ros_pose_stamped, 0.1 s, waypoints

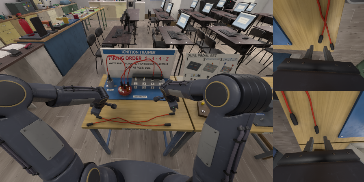R 496 -206 886, 13 -35 -93, 98 19 7, 35. L 423 297 879, 15 35 -92, -99 12 -11, 35. Base. Head 5 45. Camera 53 7 1470, 70 6 -71, 8 -100 0
right_pose: {position: {x: 0.4958, y: -0.2056, z: 0.8863}, orientation: {x: 0.629, y: 0.754, z: -0.092, w: 0.164}}
right_gripper: {position: 0.0351}
left_pose: {position: {x: 0.4233, y: 0.2974, z: 0.8792}, orientation: {x: -0.656, y: 0.729, z: 0.084, w: 0.175}}
left_gripper: {position: 0.0351}
base: {forward: 0.0000, left: 0.0000, turn_left: 0.000}
head: {pan: 0.084, tilt: 0.784}

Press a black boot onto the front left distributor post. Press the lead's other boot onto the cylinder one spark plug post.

right_pose: {position: {x: 0.4948, y: -0.2113, z: 0.8512}, orientation: {x: 0.588, y: 0.769, z: -0.152, w: 0.201}}
left_pose: {position: {x: 0.4225, y: 0.2991, z: 0.8474}, orientation: {x: -0.598, y: 0.764, z: 0.149, w: 0.190}}
base: {forward: -0.0001, left: -0.0002, turn_left: 0.000}
head: {pan: 0.100, tilt: 0.784}
